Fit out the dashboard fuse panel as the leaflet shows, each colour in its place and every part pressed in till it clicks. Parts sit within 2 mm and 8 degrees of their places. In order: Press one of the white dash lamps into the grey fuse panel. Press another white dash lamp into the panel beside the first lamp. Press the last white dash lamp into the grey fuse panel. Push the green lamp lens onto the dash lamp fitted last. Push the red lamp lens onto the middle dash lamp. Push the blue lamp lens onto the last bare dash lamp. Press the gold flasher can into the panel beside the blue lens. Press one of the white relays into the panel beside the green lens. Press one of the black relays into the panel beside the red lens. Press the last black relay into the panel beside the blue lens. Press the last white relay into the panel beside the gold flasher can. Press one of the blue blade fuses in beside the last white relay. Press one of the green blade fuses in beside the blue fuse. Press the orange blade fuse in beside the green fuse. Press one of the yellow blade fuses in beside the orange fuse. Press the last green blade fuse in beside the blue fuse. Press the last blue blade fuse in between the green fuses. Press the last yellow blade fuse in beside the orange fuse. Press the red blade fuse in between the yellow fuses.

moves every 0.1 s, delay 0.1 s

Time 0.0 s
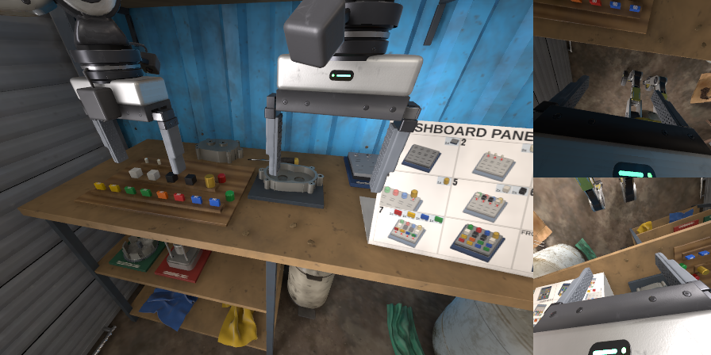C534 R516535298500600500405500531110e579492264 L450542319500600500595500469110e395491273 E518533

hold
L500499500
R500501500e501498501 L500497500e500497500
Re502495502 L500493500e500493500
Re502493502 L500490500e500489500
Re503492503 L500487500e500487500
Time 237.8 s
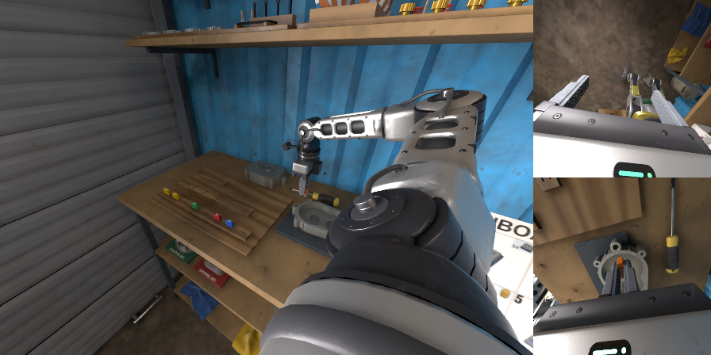C533 R537601383500600500554500584008e576524327 L395542201500600500553500585110e427491136 E442532

R554497502
R553497502
R552497502
R547498502
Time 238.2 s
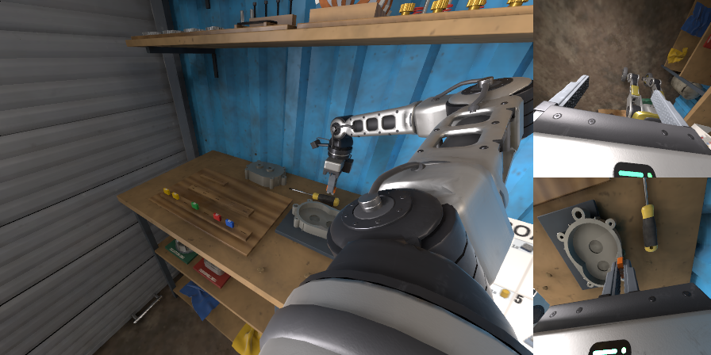C533 R560599384500600500555500584008e582519319 L395542201500600500553500585110e427491136 E442532

R537498502
R526499501500501499500
R518499501
R511499501
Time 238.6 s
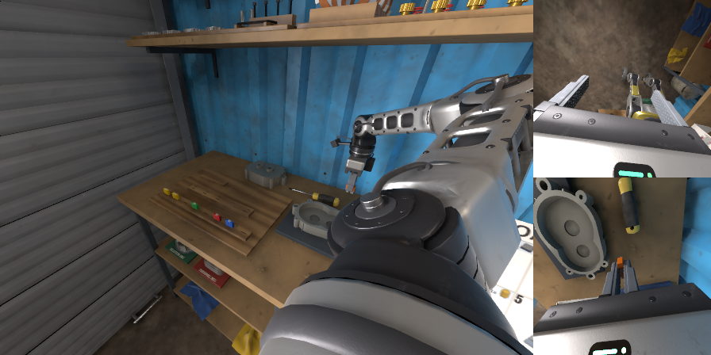C533 R573599384500600500555500583008e583519317 L395542201500600500553500585110e427491136 E442532

R504500500
hold
R500500500
hold
B497500500
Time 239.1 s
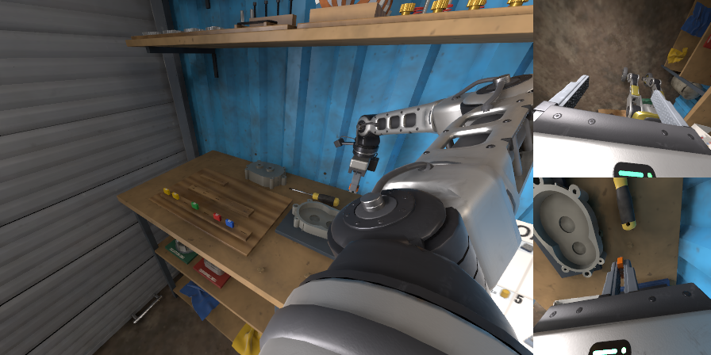C533 R574599384500600500555500583008e584519317 L395542201500600500553500585110e427491136 E442532

B488500500
B474500499
B461500499
R502499499500500501500 B450500499
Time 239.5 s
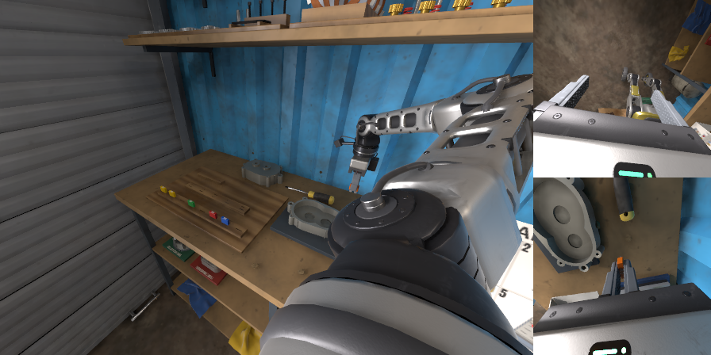C533 R574599384501600500555500583008e582519318 L395542201500600500553500585110e425491137 E442532

B443500499
B439500498
B439500498
B441500498
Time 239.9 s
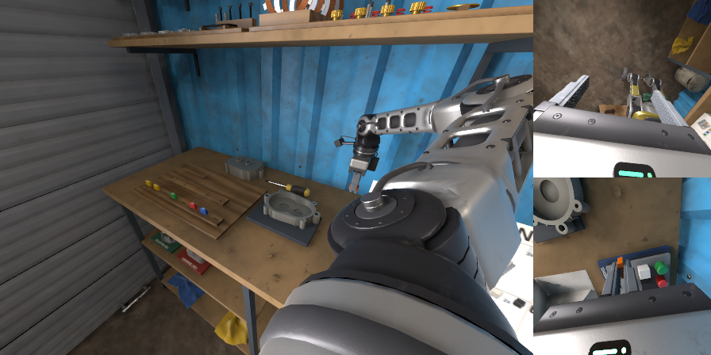C533 R574599384500600500555500583008e583519317 L395542201500600500553500585110e426491136 E442532

B447500499
B456500499
B467500499
B479500499
